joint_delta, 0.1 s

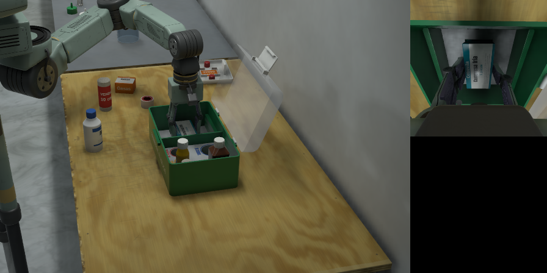R joints -36 100 82 122 77 92 15, 585 -176 57, 0 0 -100, 98 -21 0, 54. Torso joints 549. Base. Camera -32 -1453 883, 40 76 -51, 89 -46 2

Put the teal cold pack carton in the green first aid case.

R500497506503506496499499 B500500500
